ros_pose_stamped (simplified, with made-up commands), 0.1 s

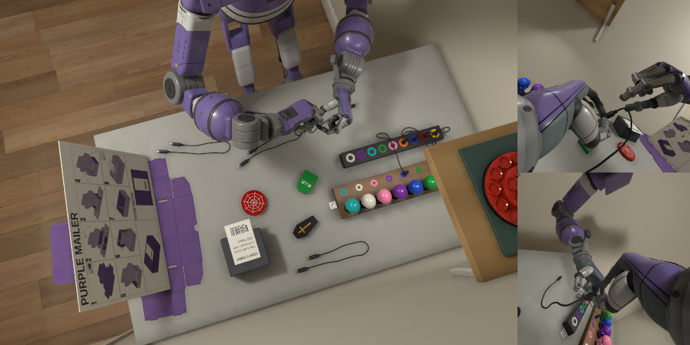R 424 -58 210, 29 53 -80, -30 84 45, 12, tips 15 28 124, 15 66 126, 7 43 74, -10 40 66. L 434 -34 156, 27 -92 -29, -93 -17 -33, 0, tips 18 -36 106, 20 -56 108, 7 -45 63, -11 -43 55. Base. Camera 703 -345 1181, -21 10 -97, 39 92 1
right_pose: {position: {x: 0.4240, y: -0.0575, z: 0.2104}, orientation: {x: -0.110, y: 0.941, z: 0.260, w: 0.184}}
right_gripper: {position: 0.0120}
right_thumb: {thumb_x: 0.0147, thumb_y: 0.0276, thumb_z: 0.1244}
right_index: {index_x: 0.0151, index_y: 0.0659, index_z: 0.1257}
right_middle: {middle_x: 0.0066, middle_y: 0.0434, middle_z: 0.0736}
right_ring: {ring_x: -0.0098, ring_y: 0.0401, ring_z: 0.0660}
left_pose: {position: {x: 0.4337, y: -0.0338, z: 0.1556}, orientation: {x: 0.549, y: -0.587, z: 0.532, w: 0.268}}
left_gripper: {position: 0.0000}
left_thumb: {thumb_x: 0.0179, thumb_y: -0.0361, thumb_z: 0.1065}
left_index: {index_x: 0.0201, index_y: -0.0562, index_z: 0.1079}
left_middle: {middle_x: 0.0066, middle_y: -0.0455, middle_z: 0.0627}
left_ring: {ring_x: -0.0107, ring_y: -0.0431, ring_z: 0.0555}
base: {forward: 0.0000, left: 0.0000, turn_left: 0.000}

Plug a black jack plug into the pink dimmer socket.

right_pose: {position: {x: 0.4278, y: -0.0517, z: 0.2013}, orientation: {x: -0.082, y: 0.946, z: 0.258, w: 0.178}}
right_thumb: {thumb_x: 0.0148, thumb_y: 0.0283, thumb_z: 0.1246}
right_index: {index_x: 0.0144, index_y: 0.0660, index_z: 0.1249}
right_middle: {middle_x: 0.0065, middle_y: 0.0435, middle_z: 0.0738}
right_ring: {ring_x: -0.0098, ring_y: 0.0406, ring_z: 0.0659}
left_pose: {position: {x: 0.4338, y: -0.0340, z: 0.1557}, orientation: {x: 0.549, y: -0.587, z: 0.532, w: 0.268}}
left_gripper: {position: 0.0001}
left_thumb: {thumb_x: 0.0192, thumb_y: -0.0450, thumb_z: 0.1025}
left_index: {index_x: 0.0206, index_y: -0.0472, index_z: 0.1017}
left_middle: {middle_x: 0.0066, middle_y: -0.0455, middle_z: 0.0626}
left_ring: {ring_x: -0.0107, ring_y: -0.0431, ring_z: 0.0554}
base: {forward: 0.0000, left: 0.0001, turn_left: 0.000}
